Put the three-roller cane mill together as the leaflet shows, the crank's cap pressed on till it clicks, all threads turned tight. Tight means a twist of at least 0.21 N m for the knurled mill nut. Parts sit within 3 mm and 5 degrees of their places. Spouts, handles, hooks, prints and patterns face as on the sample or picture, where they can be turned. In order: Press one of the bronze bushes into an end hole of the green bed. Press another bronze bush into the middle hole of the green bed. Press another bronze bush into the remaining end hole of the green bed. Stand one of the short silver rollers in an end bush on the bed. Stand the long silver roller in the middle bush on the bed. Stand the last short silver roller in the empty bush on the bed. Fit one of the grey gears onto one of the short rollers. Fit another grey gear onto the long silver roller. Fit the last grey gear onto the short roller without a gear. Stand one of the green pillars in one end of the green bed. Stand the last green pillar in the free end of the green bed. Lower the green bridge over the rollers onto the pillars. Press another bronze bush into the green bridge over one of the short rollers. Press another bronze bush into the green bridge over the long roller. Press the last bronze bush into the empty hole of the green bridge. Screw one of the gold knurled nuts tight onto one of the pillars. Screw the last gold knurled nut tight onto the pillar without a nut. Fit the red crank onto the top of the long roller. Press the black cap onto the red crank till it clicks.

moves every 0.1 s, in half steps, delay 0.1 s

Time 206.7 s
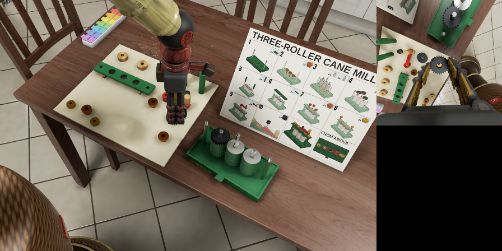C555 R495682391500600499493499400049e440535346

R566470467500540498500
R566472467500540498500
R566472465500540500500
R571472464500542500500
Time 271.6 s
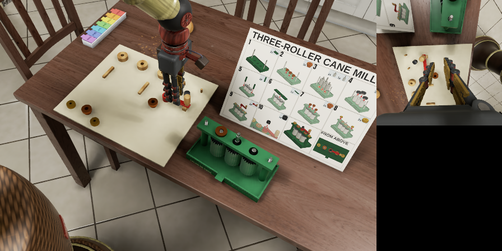C555 R491686411500600499452499412031e439542355

R427546560502494500500
R438548553501494502500
R453546542502494500500
R464546530
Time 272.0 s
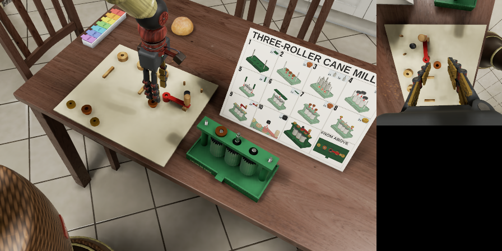C555 R477696423500600499456499410050e435548365

R475542519502498500500
R483538512
R491532504
R494524501
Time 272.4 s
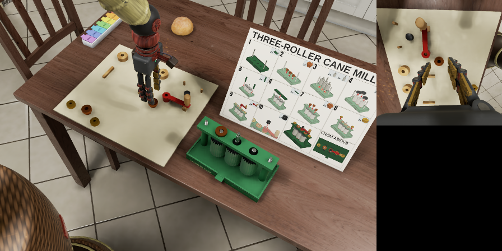C555 R472705428500600499457499409050e434554371

R498512500
R499504498
hold
hold
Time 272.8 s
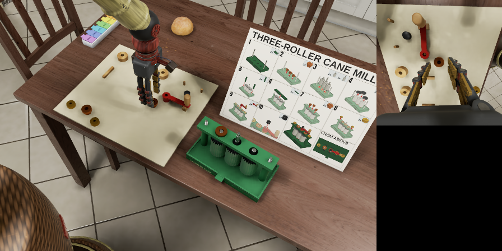C555 R472708428500600500457499410050e434557372

R500496498
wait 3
R499502498
R499510498500498500500
R499524498
